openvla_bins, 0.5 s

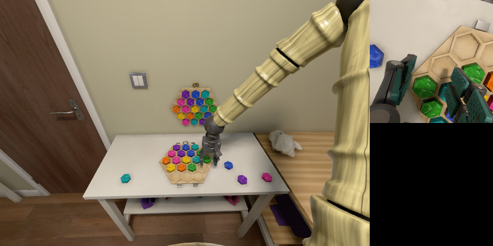R 122 194 733, -1 80 59, -100 -2 1, 57. Base. Head -13 36. Camera 661, 0 -81 -59

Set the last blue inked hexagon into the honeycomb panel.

206 130 139 128 134 132 131 128 128 128 128 128
